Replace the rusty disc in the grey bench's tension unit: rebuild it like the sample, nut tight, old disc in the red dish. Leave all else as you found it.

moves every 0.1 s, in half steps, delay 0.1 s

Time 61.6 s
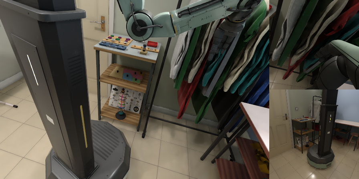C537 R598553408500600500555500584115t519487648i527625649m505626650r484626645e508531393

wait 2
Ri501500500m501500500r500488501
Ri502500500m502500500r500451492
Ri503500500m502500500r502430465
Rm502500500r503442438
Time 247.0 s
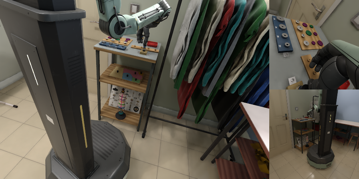C537 R523580498500600500452500588029t514534648i531581650m508581650r486548580e479540417

R511502494t502489502
R510502493t504492501
R508502491t505495501
R507502490t506498500
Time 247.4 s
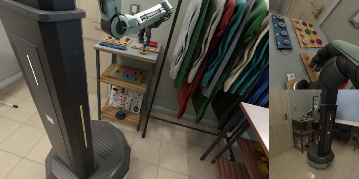C537 R526580497500600500452500588037t515525649i531581650m508581650r486548580e481539417

R506500489t506500500
R504500487t506501500
R503502486t505502500
R500502486t505502500
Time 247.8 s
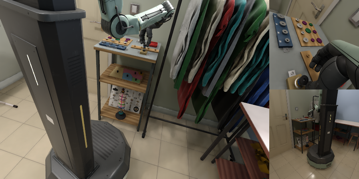C537 R527580495500600500452500588037t518526649i531581650m508581650r486548580e481539417

R498500484t505503500
R497500486
R496500487t505503500
R493500487t505504500
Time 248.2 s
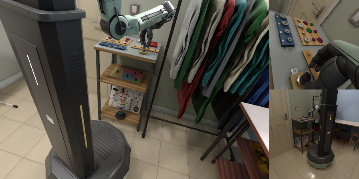C537 R528581493500600500452500588035t519527649i531581650m508581650r486548580e481539416

R489500489
R487500490t505505500
R487502493t505507500
R486502495
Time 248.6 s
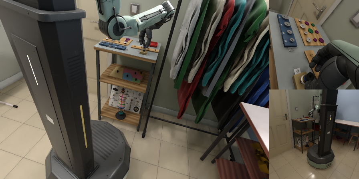C537 R526580490500600500452500588036t520526649i531581650m508581650r486548580e479540414

R486500497t503508499
R487500499t501509498
R487502502t500509498
R486500503t499509498
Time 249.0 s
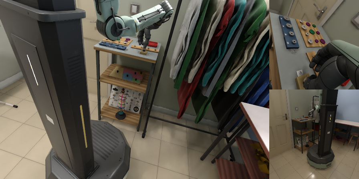C537 R524581489500600500452500588034t524528649i531581650m508581650r486548580e477540413

R486500506t497509498
R489500509
R492500509t495506498
R493500510t495504499
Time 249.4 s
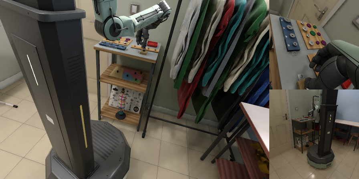C537 R521581490500600500452500588029t524534648i531581650m508581650r486548580e476541412

R496498510t495503499
R499498513t494501500
R500500514t494499500
R502500513t494497500
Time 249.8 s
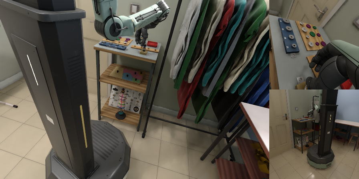C537 R519581492500600500452500588026t521537648i531581650m508581650r486548580e476541413

R504500513t494496500
R506500511t494495500
R509500511t494494501
R510500510t494493501
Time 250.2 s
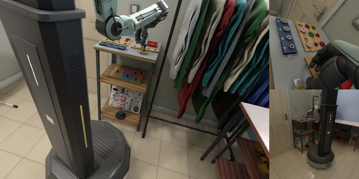C537 R519580495500600500452500588026t521536647i531581650m508581650r486548580e476540414

R513502507t494492501
R514502505t494491501
R516502504t495490501
R516502501t496488502
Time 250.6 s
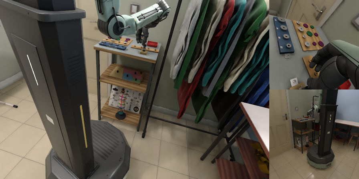C537 R521580497500600500452500588027t517536647i531581650m508581650r486548580e478540416

R513502498t499488502
R511502497
R511502494t503490502
R510502493t504492501
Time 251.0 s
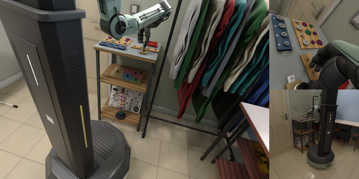C537 R524580498500600500452500588033t514529649i531581650m508581650r486548580e480539417

R508502491t505494501
R508502489t505497500
R506500489t506499500
R504500487t505501500
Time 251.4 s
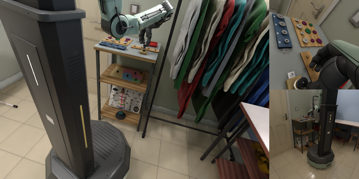C537 R527581496500600500452500588038t517525649i531581650m508581650r486548580e481539417

R503500486t505502500
R501500487t505502500
R498502487t505503500
R497502486t505503500
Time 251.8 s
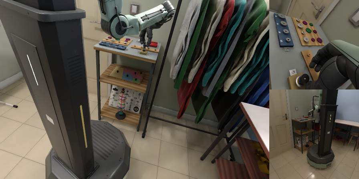C537 R528580494500600500452500588036t518527649i531581650m508581650r486548580e481539416

Rt505504500
Rt505504500
Rt505504500
Rt506505500
R496500499
R494500494t506506499
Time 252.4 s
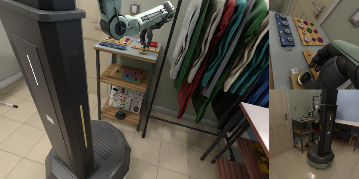C537 R528581493500600500452500588034t519528649i531581650m508581650r486548580e481539416

R491500492
R489500489t506506499
R487500490
R486500492t506507499
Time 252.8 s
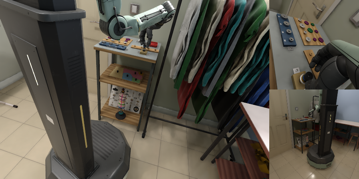C537 R527581491500600500452500588035t520528649i531581650m508581650r486548580e480540415

R486500495t504508498
R484500499t502509498
R486500500t501509498
R487500502t499510498
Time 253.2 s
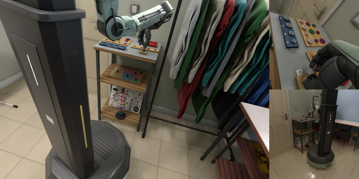C537 R524581489500600500452500588034t524529649i531581650m508581650r486548580e478540413

R487500504
R487498507t497508499
R489498509t496507499
R492500509t495506499
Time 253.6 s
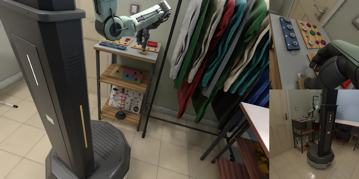C537 R521581490500600500452500588029t524533648i531581650m508581650r486548580e476541412

R494500509t494504499
R496498510t494502499
R496498513t494501499
R500500514t494498500
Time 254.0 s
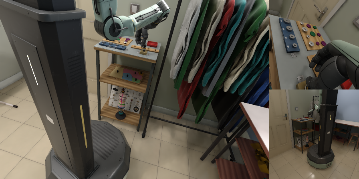C537 R520581492500600500452500588026t521537648i531581650m508581650r486548580e475541412

R503500514t494498500
R504500513t494497500
R506500514t494495501
R507500513t494494501
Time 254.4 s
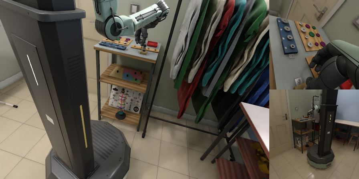C537 R519581494500600500453500588026t521536648i531581650m508581650r486548580e476541413

R510500510t493493501
R511502508t493493501
R514502508t493492501
R517502505t493491501
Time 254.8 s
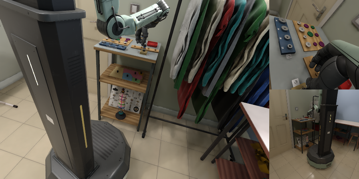C537 R520580497500600500453500588027t520535648i531581650m508581650r486548580e478540415

R517502503t494490501
R516502498t495489501
R514502497t497489501
R513502496t500489501
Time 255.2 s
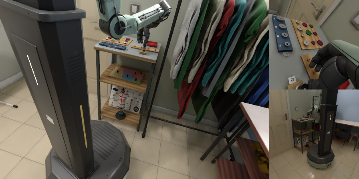C537 R523580498500600500452500588029t514534648i531581650m508581650r486548580e480540417

R511502494t502490501
R510500493t504493501
R508500491t505496501
R507500490t505499501
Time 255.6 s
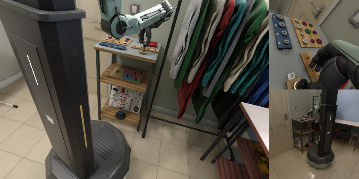C537 R526580497500600500452500588038t515524649i531581650m508581650r486548580e481539417

R506500489t505501500
R504500487t505502500
R501500487t505503500
R500500489
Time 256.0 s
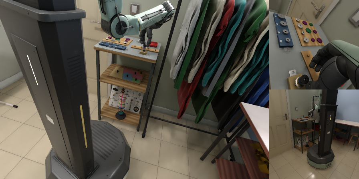C537 R527581495500600500452500588036t517526649i531581650m508581650r486548580e481539417

R498500487t505503500
R496500487t505503500
R494500489
R491500489t506503500
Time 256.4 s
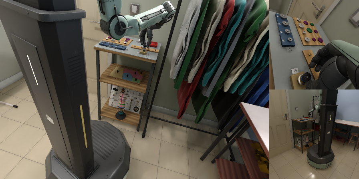C537 R527581492500600500452500588034t517529649i531581650m508581650r486548580e481540415

R489500489t507503500
R486500492t506504500
R486500495t506505499
R486500497t504506499
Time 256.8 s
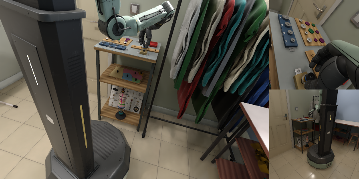C537 R526581490500600500452500588036t521527650i531581650m508581650r486548580e479540414

R486500500t503507499
R487500502t501508499
R490500502t499507499
R496500499t498507499
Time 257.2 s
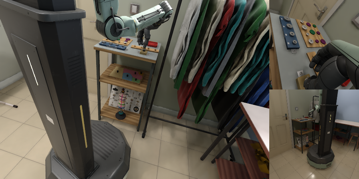C537 R523581489500600500452500588033t524529649i531581650m508581650r486548580e477541413

R504500493
R517498491t497505499
R525494494t496503499
R520496497t496501499
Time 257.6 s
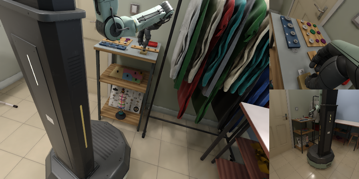C537 R525581488500600500452500588028t522535648i531581650m508581650r486548580e477541412

Rt497500499
R500500500t499497500
Rt500496501
hold
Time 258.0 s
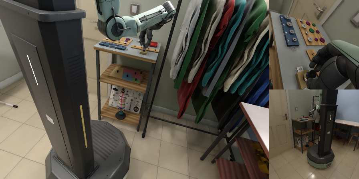C537 R527580488500600500452500588029t519534648i531581650m508581650r486548580e478540413

hold
Rt500502500i500497500m500497500
R499500501t500505500i500495500m500495500
Rm500495500
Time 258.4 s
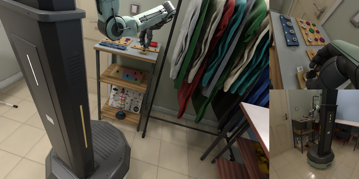C537 R527580488500600500452500588028t519533648i531580650m508580650r486548580e478540413

Rt500504500i500495500m500495500
Rt500504500i500495500m500495500
Rt500499500i500495500m500495500
Ri500495500m500495500
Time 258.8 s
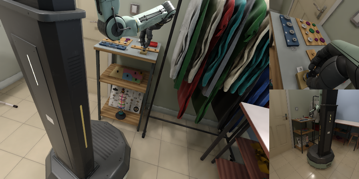C537 R527580488500600500452500588018t519537649i531573650m508573650r486548580e478540413

Ri500495500m500498500
Rt500502500i500499500
Rt501510498i499497498m499496498r500500498
Rt502519495i498493497m499492496r500500496
Rt502523493i498489496m499489495
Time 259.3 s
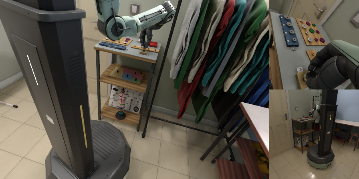C537 R526580488500600500452500588015t519536649i531570650m508571650r486548579e478540413

R500498500500510500500t502521493r500500496
R500498500500532500500t502521493i498488496r500500497
R500500500500554500500i498489496r500500497
R500500500500570500500t503521493r500501497
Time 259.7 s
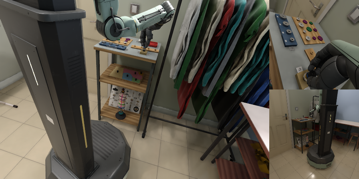C537 R527580488500600500462500593012t518538648i531570650m508570649r486548574e476541411

R500498500501574499500
R500498500501570499500t505521493m500489495r500501497
R500500500501566499500
R500500500499562499500t507521493r500501497
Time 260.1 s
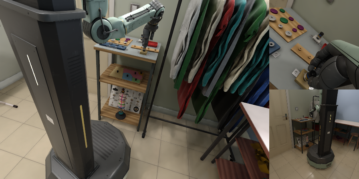C537 R527580488499600500515500599012t516539648i531569649m508570649r486550571e464542402

R500498500499560499500
R500498500501558499500t507519495i498491497m499490496r500501498
R500498500501556499500t507515496i498493498m499492497r500502499
R500500500500556500500t507516495m499491496
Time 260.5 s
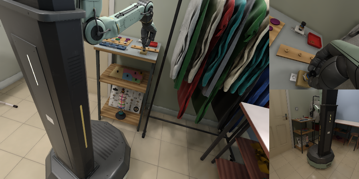C537 R527580488500600500558500582012t516539648i531569649m508570650r486551568e458542397

R500500500500558500500t508519494i498492497m499490495
R501500499500556500500t508522493i498490496m499488494
R503500497500554500500m499486494
R503498497500544500500
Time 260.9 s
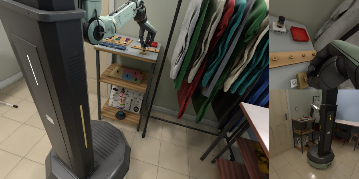C537 R526580488500600501586500551012t518539648i531568649m508572650r486552567e459542396

R503498497497524500500i498492497
hold
hold
Rt507517495i498494498m500489495
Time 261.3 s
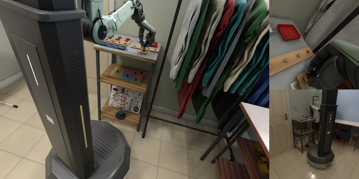C537 R526580488501600500595499532012t517539648i531567649m508572650r486552567e461542399

Rt503507498i499498499m500495498
Rt500499500i500500499m499500500
Ri500501500m499501500
hold
Rt500500499i500501500m500502500
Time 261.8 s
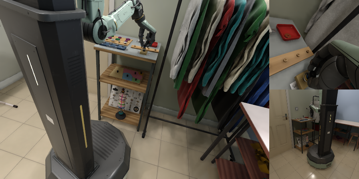C537 R527580488501600500595500532015t516536648i532569649m507572650r486552567e461542399

Rt500498500i500502500m500503500
Rt501494500i500508500m500507500r500499503
Rt502491501i500514500m501509500r500497507
Rt502494500i499511500r500497508
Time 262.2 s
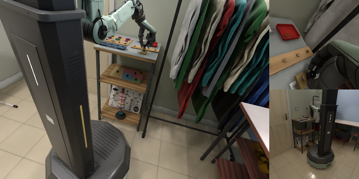C537 R527580487500600500595500532025t517532648i532575649m507578650r486551569e461542399

R499500501t502498500r500498508
Rm500501499
Rr500500503
hold
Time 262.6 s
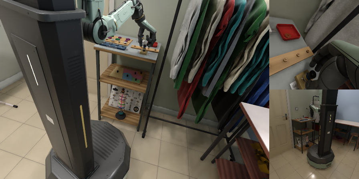C537 R527580488500600500595500532036t519529648i531584649m508583650r487549579e461542399

Rr500500501
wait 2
R500492500t500496500i500504500m500504500
R500482500t500493500i500507500m500508500
R500466500501498501500t500490500i500510500m500510500
R499452499501494501500t500491500i500508500m500509500
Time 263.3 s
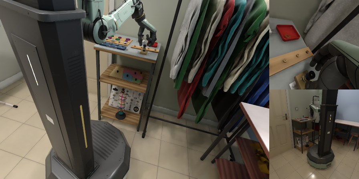C537 R527578488500600500595500532043t519525648i531588650m508587650r486549579e461542400

R499448496500484500500m500505500
R497450494499474499500
R497460494500470500500
R496470493500468500500
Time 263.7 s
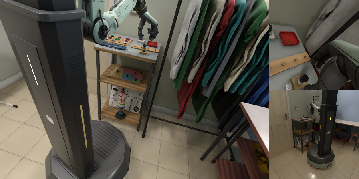C537 R526567487500600500590500543060t519517648i531595650m508596650r486549579e462542400

R496474493500466500500
R497474494500466500500
R497474494500468500500
R497476494500470500500
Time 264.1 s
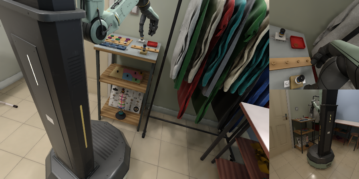C537 R525561486500600500576500565060t519517648i531595650m508596650r486549579e461542399

R496482496500476500500
R497488497499482501500
R499494499
hold
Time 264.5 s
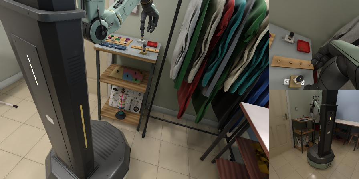C537 R525557485501600500562500578060t519517648i531595650m508596650r486549579e462542401

hold
hold
hold
hold
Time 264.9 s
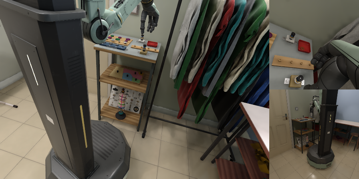C537 R524556484500600500562500579060t519517648i531595650m508596650r486549579e462542401

hold
hold
hold
hold
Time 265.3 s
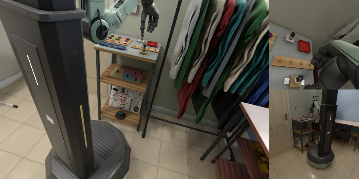C537 R525557484500600500562500579060t519517648i531595650m508596650r486549579e462542401

done
